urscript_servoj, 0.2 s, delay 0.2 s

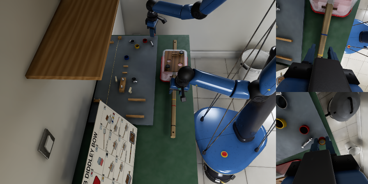R joints 43 28 57 0 -85 -14, 453 -569 47, 0 0 -100, -49 -87 0, 25. L joints -26 4 97 13 -88 -79, 440 -18 91, 9 -29 -95, -95 25 -17, 44. Torso joints 816. Base. Camera 687 723 1142, -4 -60 -80, -98 16 -8
servoj([0.7568, 0.4823, 0.9989, -0.0032, -1.4813, -0.2493]) # right
rq_move(187) # right
servoj([-0.4587, 0.0628, 1.6979, 0.2253, -1.5399, -1.3740]) # left
rq_move(135) # left
set_torso([0.816])
set_base([0.000, 0.000, 0.0000])

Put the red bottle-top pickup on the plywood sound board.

servoj([0.7567, 0.4768, 1.0386, -0.0031, -1.5166, -0.2495]) # right
rq_move(196) # right
set_base([0.000, 0.000, 0.0002])
